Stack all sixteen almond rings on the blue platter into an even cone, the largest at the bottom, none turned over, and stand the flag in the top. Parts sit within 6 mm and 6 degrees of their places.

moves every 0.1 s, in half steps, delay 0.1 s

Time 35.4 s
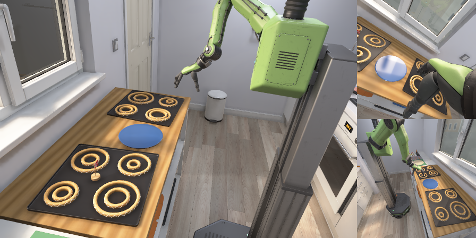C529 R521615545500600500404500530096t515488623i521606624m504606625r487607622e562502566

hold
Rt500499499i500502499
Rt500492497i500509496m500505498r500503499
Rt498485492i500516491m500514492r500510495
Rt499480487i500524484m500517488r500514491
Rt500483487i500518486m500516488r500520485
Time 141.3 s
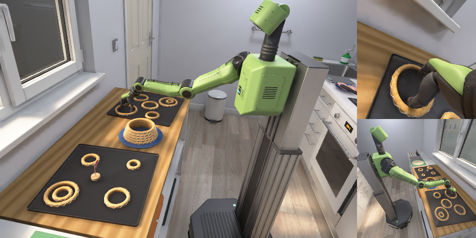C529 R433680599501600499419501558047t515511624i515602625m507544575r490540566e525628570

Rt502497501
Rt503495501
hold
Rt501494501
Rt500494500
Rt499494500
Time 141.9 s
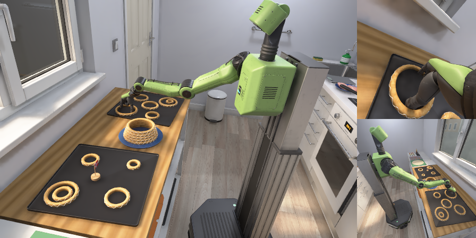C529 R433680599501600499419501558052t518506625i515602625m507544575r490540566e525628570

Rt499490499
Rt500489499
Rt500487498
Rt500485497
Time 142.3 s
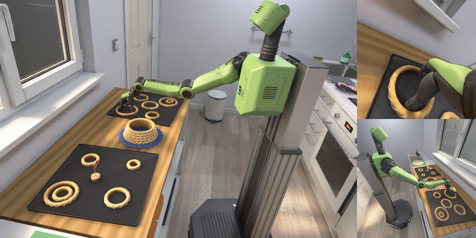C529 R433680599501600499419501558054t517502626i515599626m507544575r490540566e525628570

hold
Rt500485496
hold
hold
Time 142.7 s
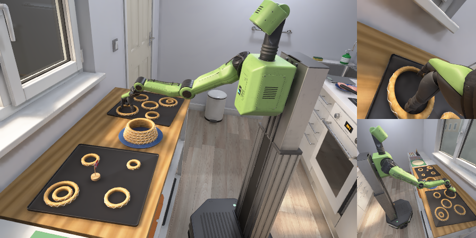C529 R433680599501600499419501558056t516498625i515595627m507544575r490540566e525628570

R498500498
hold
R498498498
R500496500
R498494500
R498488500
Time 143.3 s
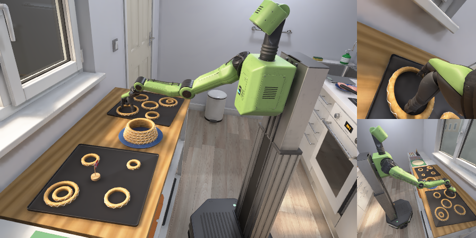C529 R433680599501600499419501558057t516496625i515594627m507544575r490540566e525628570

R500480498
R500476498500502500500
R500474500
R500472500500502500500
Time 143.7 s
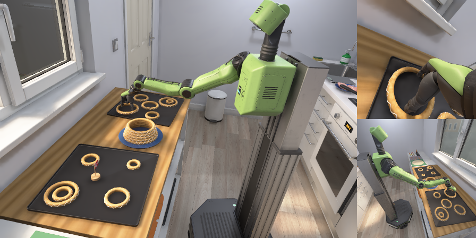C529 R433677599501600499419501559057t516496625i515593627m507544575r490540566e525628570

R500484500
hold
hold
R506490487
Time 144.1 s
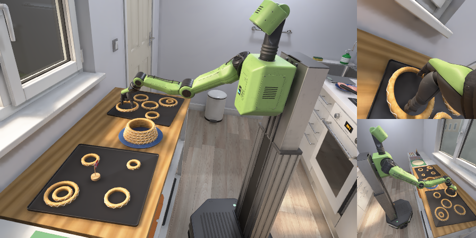C529 R433673599501600499420501560057t516496625i515593627m507544575r490540566e525627571

R512480473500498500500
R518472460500496500500
R521466448500494502500
R527458437500492502500
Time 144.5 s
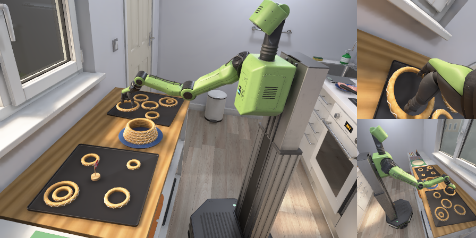C529 R435669594501600499419501559057t516496625i515593627m507544575r490540566e527631570

R530452427500488500500
R533452420500484500500
R536458414500480502500
R537470410500476502500
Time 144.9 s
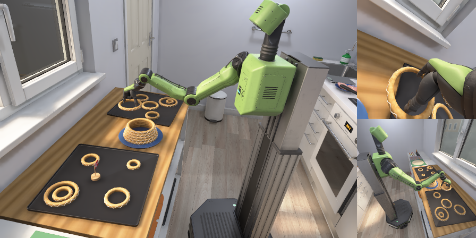C529 R442659579500600500414500551057t516496625i515593627m507544575r490540566e532638566

R537480406500474500500
R540490402500470500500
R540496402500468500500
R540498402500468502500
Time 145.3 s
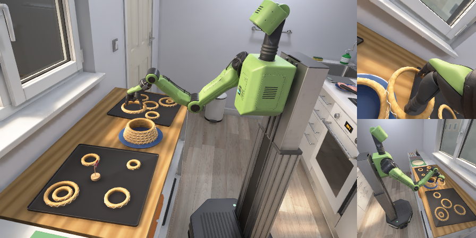C529 R450655559498600500406498533057t516496625i515593627m507544575r490540566e537645558

R537498404498468502500
R534500416498470500500
R530500427500474500500
R524500443500478502500
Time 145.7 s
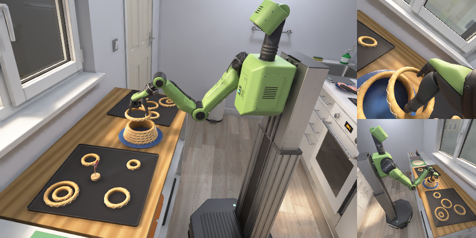C529 R458654539497600499401497510057t516496625i515593627m507544575r490540566e542650546

R518500458500484500500
R509500475498492500500
hold
hold
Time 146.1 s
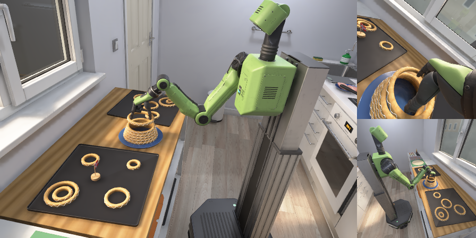C529 R462654530496600498400496498057t516496625i515593627m507544575r490540566e545652539

hold
R500510500
R500522498
R500526500
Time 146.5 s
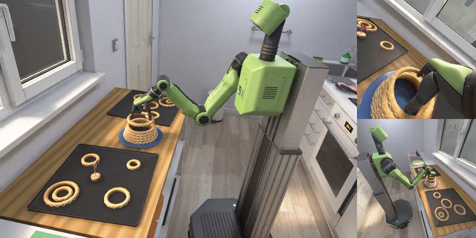C529 R462656530497600498400497498057t516496625i515593627m507544575r490540566e545653539

R500526500
R500524500
R502522498
R502514498
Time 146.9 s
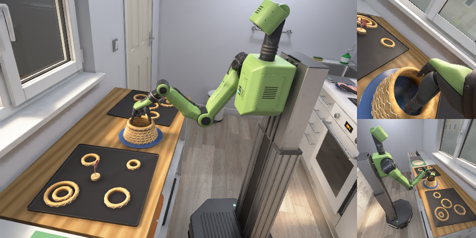C529 R462662530497600498400496498057t516496625i515593627m507544575r490540566e548654539

hold
hold
Rt499507500i499501498
Rt499509500i499497498
Rt499504500i500496498
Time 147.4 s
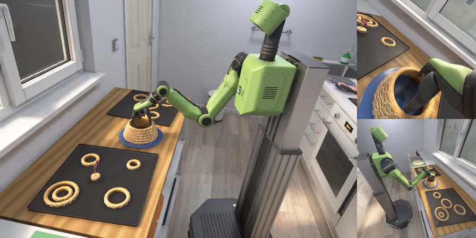C529 R462663529497600498400497498057t516496625i515593627m507544575r490540566e549655539

Rt500503499i500499499
Rt500501500i500499500
Rt500508500i500494500m500500498r500500498
Rt500501500i500498500m499500500r501500500
Rt500506500i500494500m500500499r500500499
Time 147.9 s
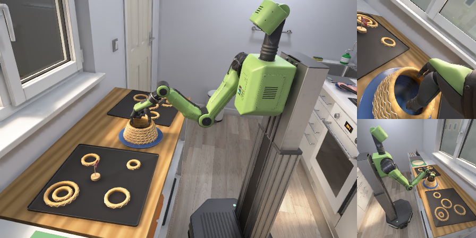C529 R462663529497600498400496498047t515504625i515589625m507544574r490540566e549655539

R500490500t500498500i500503500m500500501r500500501
R500474500
R500462500
R500458500
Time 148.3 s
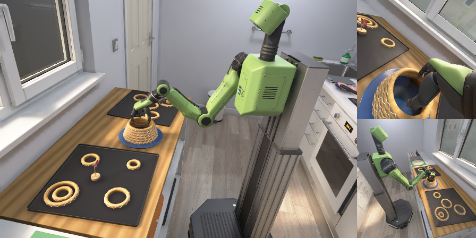C529 R462660530496600498400496498045t515506625i515588625m506544574r490540566e548654539

R500466500
hold
hold
hold
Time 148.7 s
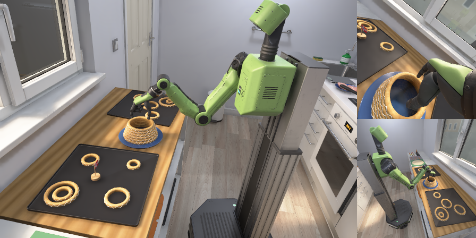C529 R462654530496600498400496498046t515505625i515589625m506544574r490540566e544652539

B500500496
B500500483
B500500465
R500498502 B500500449
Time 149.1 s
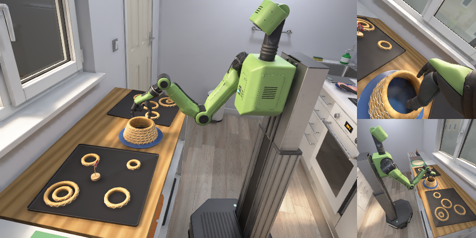C529 R463654534497600498400497501046t515505625i515589625m506544574r490540566e545652540

R501498504 B500500440
B500500437
B500500441
B500500451
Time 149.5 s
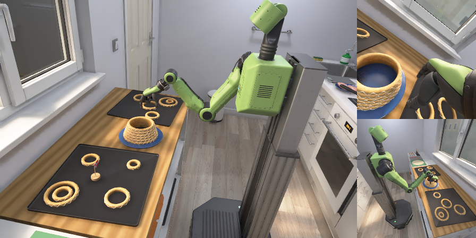C529 R472654561496600499402497519046t515505625i515589625m506544574r490540566e553652551

B500500465
B500500483
R498500498
hold
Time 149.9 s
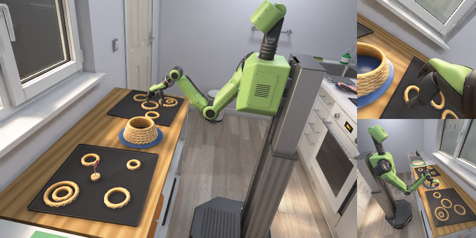C529 R478654573496600499404496528046t515505625i515589625m506544574r490540566e559652557

hold
hold
hold
R506504515500506500500t500493500i500507500
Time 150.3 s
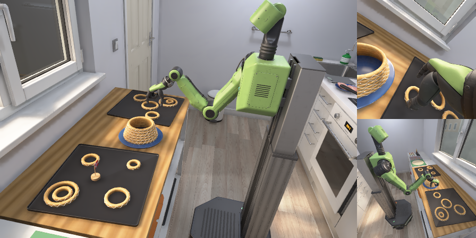C529 R478654572496600499404496527046t515505625i515589625m506544574r490540566e559652556

R512510534500514500500t500485499i500514499
R519518553500522498500i500513499
R525522568500528498500
R530524579500532498500
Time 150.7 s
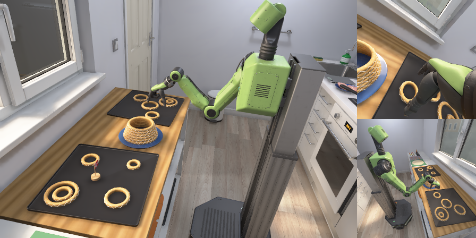C529 R481656581497600499408497539067t515491624i515603624m506544574r490540566e562653561

R531526585500536498500
R531528587500536498500
R530528589500536498500
R530526589500536498500
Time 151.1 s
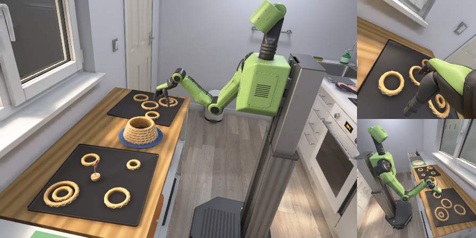C529 R488662599498600500422498562069t515490624i515603624m506544574r490540566e569653574

R530526589500536498500
R530526589500536498500
R531526587500536500500
R529524583500534500500
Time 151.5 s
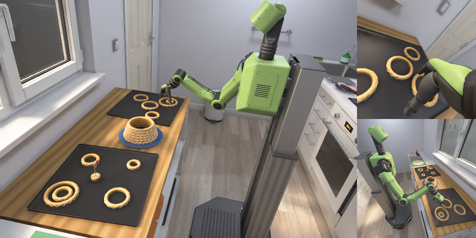C529 R494668618499600500442500581069t515490624i515603624m506544574r490540566e575650585

R526520576500530498500
R520516561500522498500
R514512542500516500500
R509504523500510500500
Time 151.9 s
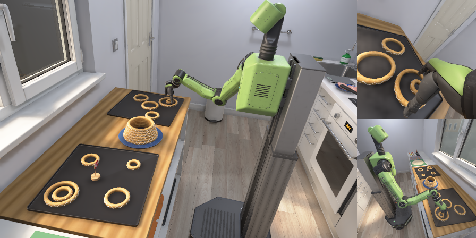C529 R499673633500600500460500592069t515490624i515603624m506544574r490540566e578646592

R505500509
hold
hold
Rt500509501
Rt499518501
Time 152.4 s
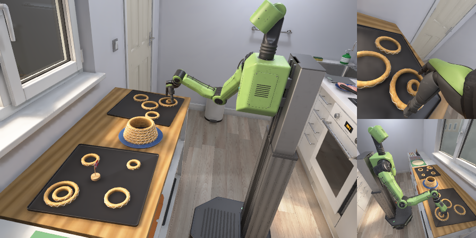C529 R500673635500600500463500593068t515490624i515603624m506544574r490540566e578646593

Rt499522501
Rt500522499
hold
hold
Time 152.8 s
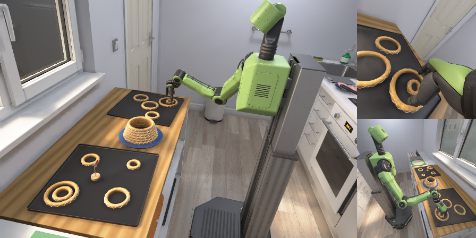C529 R500673635500600500463500593044t515515625i515603624m506544574r490540566e578646593

hold
hold
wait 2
R498508498500498500500
R498518498
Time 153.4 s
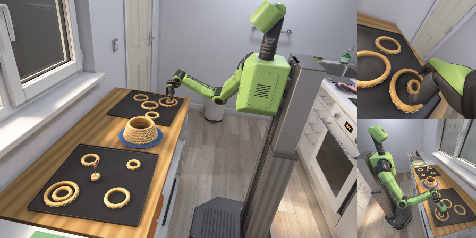C529 R500673635500600500462500593039t515520624i515603624m506544574r490540566e578646593

R498522500498498500500
R498522500
R498522500498498500500
R498520500
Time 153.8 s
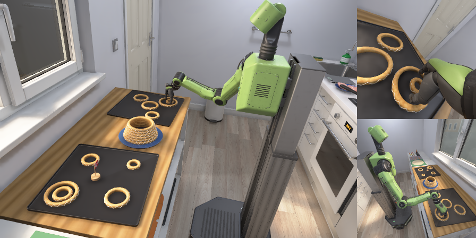C529 R499678635500600499461501592039t515520624i515603624m506544574r490540566e579646592

R500512500
hold
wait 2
Rt501486501
Rt501488501
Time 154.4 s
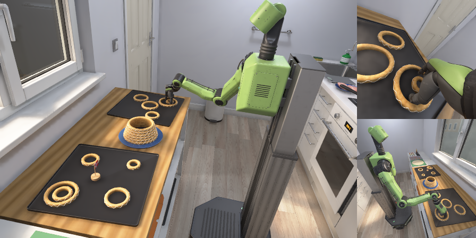C529 R499680635500600498461502592039t515520624i515603624m506544574r490540566e579647592

Rt501489501
Rt500488500
Rt499486499
Rt499485499
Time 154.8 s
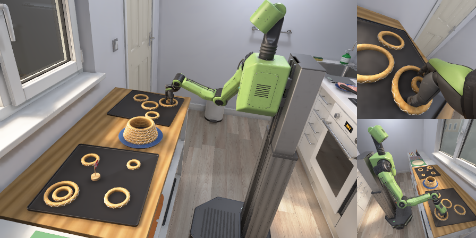C529 R499680635500600499461501592045t516512625i515600626m506544574r490540566e579647592

Rt499485499
Rt499485498
hold
hold
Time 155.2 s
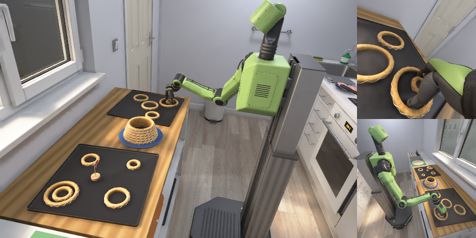C529 R499680635500600499461501592048t514507625i515596627m506544574r490540566e579647592

R498500498
hold
R498498498
hold
R498494498
R498488500500502500500
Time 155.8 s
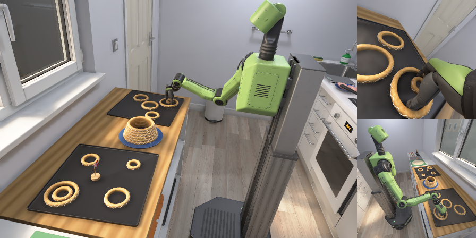C529 R499680635501600499461501592048t514505625i515594627m506544574r490540566e579647592

R498482500
R498476500500504500500
R498472500
R500474498500504500500
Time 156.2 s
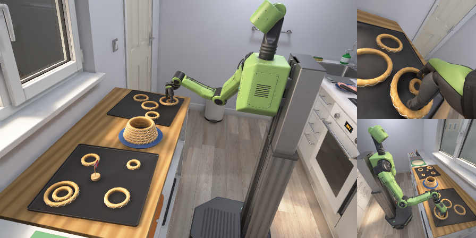C529 R499676635500600498463502593049t514505625i515594627m506544574r490540566e578646593

R500484498
R500494500
hold
hold
R501486496
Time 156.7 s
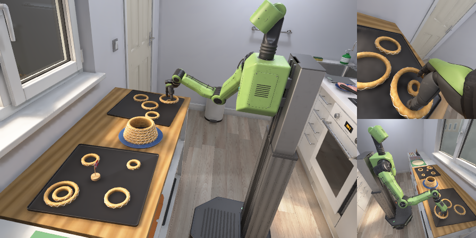C529 R499673635500600498464502593049t514505625i515594627m506544574r490540566e577645593

R499472492
R500460488
R500450484
R501440478502498500500
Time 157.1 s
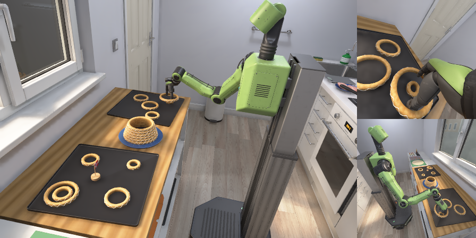C529 R499668633500600499464501593049t514505625i515594627m506544574r490540566e576644594

R502436472502496502500
R503442466502492502500
R501456462502488500500
R501474462502488500500
